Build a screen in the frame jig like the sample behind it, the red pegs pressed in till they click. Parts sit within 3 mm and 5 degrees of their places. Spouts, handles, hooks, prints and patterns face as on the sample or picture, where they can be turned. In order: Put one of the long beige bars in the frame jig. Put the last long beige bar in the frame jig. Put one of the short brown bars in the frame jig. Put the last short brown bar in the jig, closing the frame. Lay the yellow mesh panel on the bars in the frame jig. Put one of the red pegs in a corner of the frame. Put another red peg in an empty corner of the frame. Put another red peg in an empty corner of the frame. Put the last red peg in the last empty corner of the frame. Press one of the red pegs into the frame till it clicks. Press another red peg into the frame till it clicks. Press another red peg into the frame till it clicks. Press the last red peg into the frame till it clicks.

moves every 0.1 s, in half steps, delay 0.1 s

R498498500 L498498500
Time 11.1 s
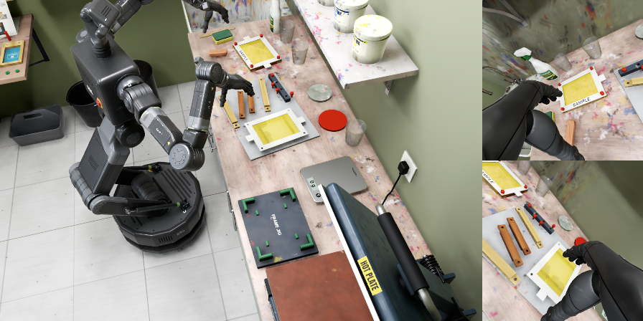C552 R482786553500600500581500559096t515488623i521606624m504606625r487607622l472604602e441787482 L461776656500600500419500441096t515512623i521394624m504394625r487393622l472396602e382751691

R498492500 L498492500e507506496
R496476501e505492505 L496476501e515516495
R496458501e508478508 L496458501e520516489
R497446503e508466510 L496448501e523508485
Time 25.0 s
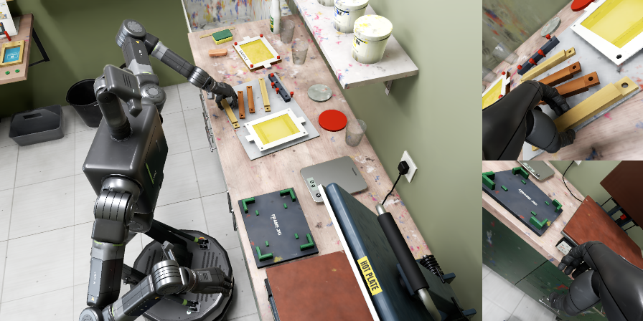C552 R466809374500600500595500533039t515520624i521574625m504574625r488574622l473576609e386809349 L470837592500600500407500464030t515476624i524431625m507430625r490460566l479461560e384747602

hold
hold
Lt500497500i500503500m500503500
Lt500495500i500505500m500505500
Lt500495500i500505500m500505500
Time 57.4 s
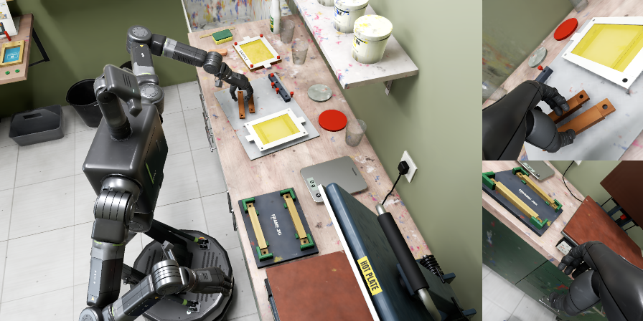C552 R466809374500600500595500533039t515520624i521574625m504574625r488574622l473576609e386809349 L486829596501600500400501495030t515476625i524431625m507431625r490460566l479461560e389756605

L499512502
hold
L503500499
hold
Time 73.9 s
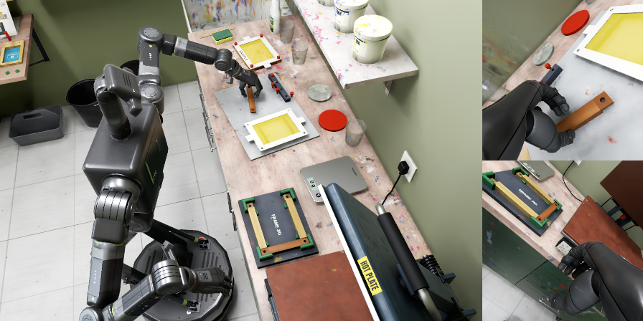C552 R466809374500600500595500533039t515520624i521574625m504574625r488574622l473576609e386809349 L497832604500600500400500493030t515476625i524431625m506431625r490460566l478461559e399758607

L503506497
L505514497
L504522499
L504524499
L503520499
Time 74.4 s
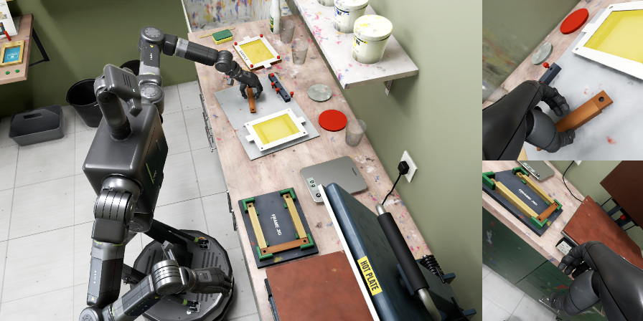C552 R466809374500600500595500533039t515520624i521574625m504574625r488574622l473576609e386809349 L497834604500600500400500493030t515476625i524431625m506431625r490460566l478461559e400758607

L501514498
hold
L503502499
hold
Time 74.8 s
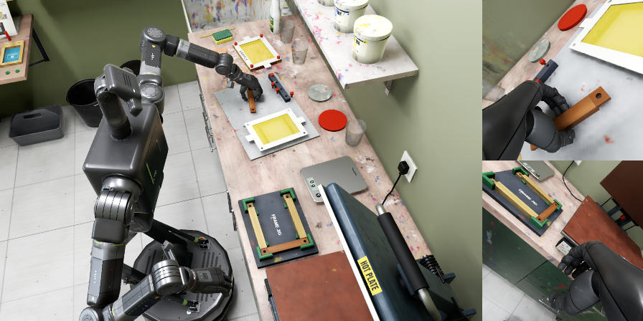C552 R466809374500600500595500533039t515520624i521574625m504574625r488574622l473576609e386809349 L497838604500600500400500493030t515476625i524431625m506431625r490460566l478461559e402758607

hold
hold
Lt500494500i500504500m500504500
L501498498
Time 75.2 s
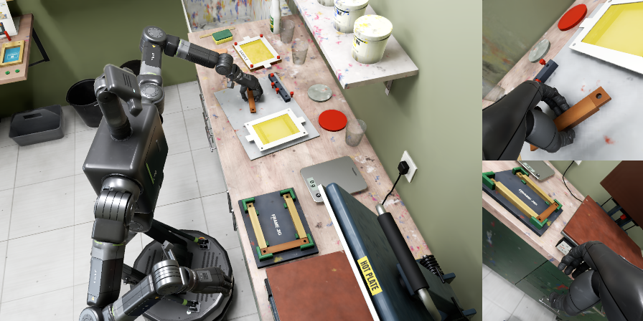C552 R466809374500600500595500533039t515520624i521574625m504574625r488574622l473576609e386809349 L497838604500600500400500493029t515476625i524431625m506431625r490460566l478461559e402759607

Lt500494500i500505500m500504500
Lt500500499i499500500
Lt501493498i499502499m500502499
Lt501486496i499505498m500505498r500500497l501500498
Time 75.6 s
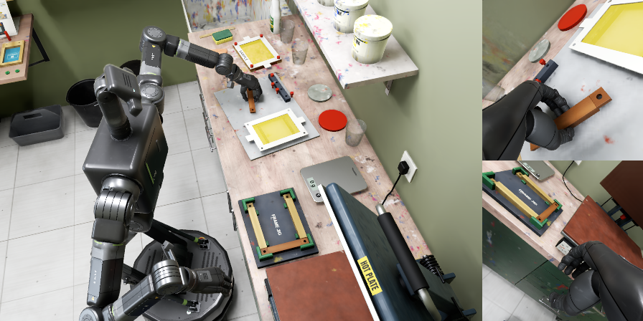C552 R466809374500600500595500533039t515520624i521574625m504574625r488574622l473576609e386809349 L497838604500600500400500493023t515472625i523434625m506435625r490460566l478461559e402758607

Lt502482495i499508498m500507497
Lr500500497l501499497
Li499509498m499508497r500500497
Lt501485495r500500497l500500498
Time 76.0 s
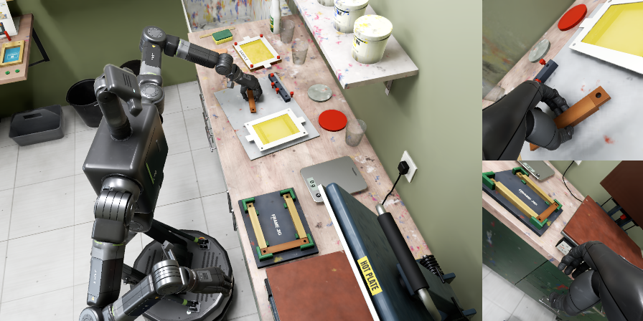C552 R466809374500600500595500533039t515520624i521574625m504574625r488574622l473576609e386809349 L497838604500600500400500493020t515470624i523434625m507435625r490460563l479460556e402758607

L503492499r500500497l500500498
L503480499
L503464490499502502500r500499497l500499498
L503448478499506502500
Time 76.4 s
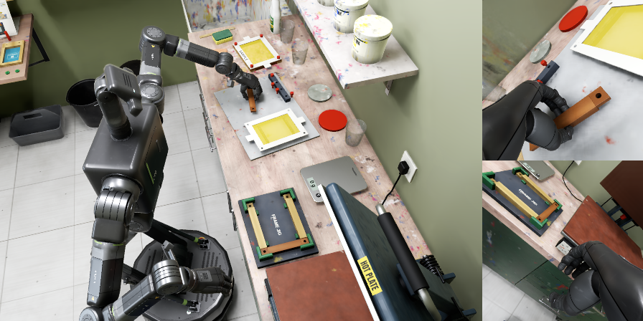C552 R466809374500600500595500533039t515520624i521574625m504574625r488574622l473576609e386809349 L497835604500600500400500493020t515470624i523434625m506435625r490460560l479460554e401758607

L506438456499512502500
L510434430500520500500r499499498l500499498
L513442403497528501500e510508501
L515456391497532501500e520510502
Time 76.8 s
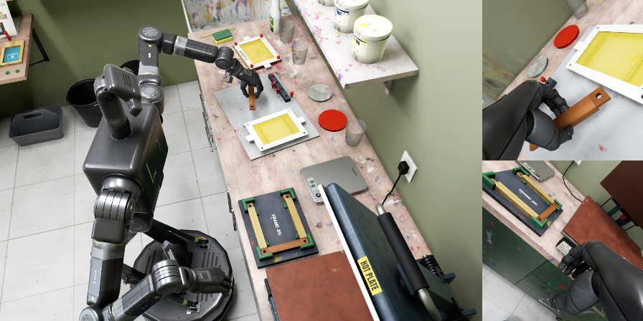C552 R466809374500600500595500533039t515520624i521574625m504574625r488574622l473576609e386809349 L498825596500600500400500501020t515470624i523434625m506435625r490459557l478459552e399758607

L516472387497532501500r500498499e535510503
L514488387499532502500e543506504
L515496385497534501500e554508503
L515500385497534501500e561510501
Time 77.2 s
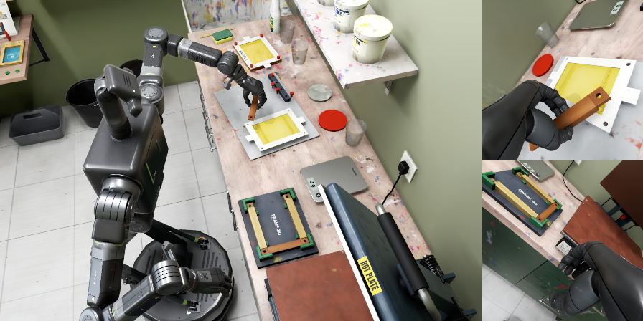C552 R466809374500600500595500533039t515520624i521574625m504574625r488574622l473576609e386810349 L501819572499600499403499525020t515470624i523434625m506435625r490457556l478458551e405759608

L515500385497532501500
L515498385497532501500
L514498387497532501500
L514498387497534501500
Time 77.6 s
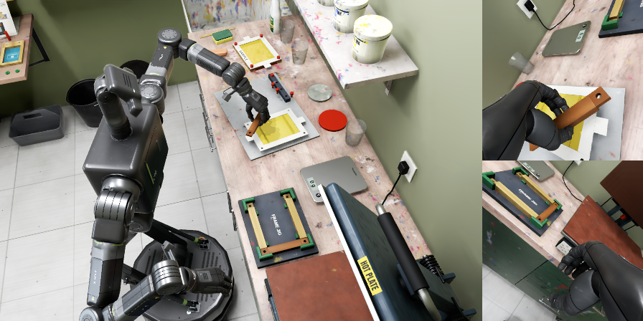C552 R466809374500600500595500533039t515520624i521574625m504574625r488574622l473576609e386810349 L503819549497600498411499546020t515470624i523434625m506435625r490457556l478458551e419761607

L513500384497534501500
L514500387497532501500
L514500387497532501500
L513500389497532501500
